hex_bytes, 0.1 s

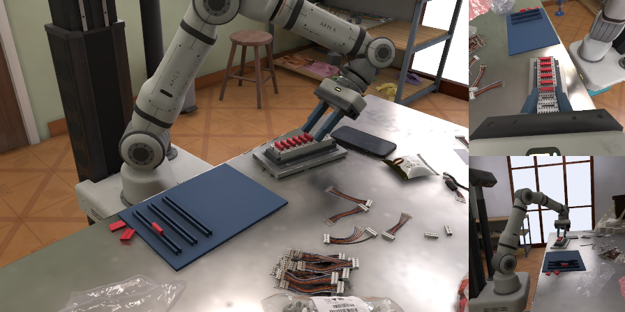R 185 463 858, -61 71 -36, -51 0 86, 34. Camera 1271, 1 52 85, 100 -1 0

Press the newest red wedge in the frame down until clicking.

8097FF7F68008008009ED
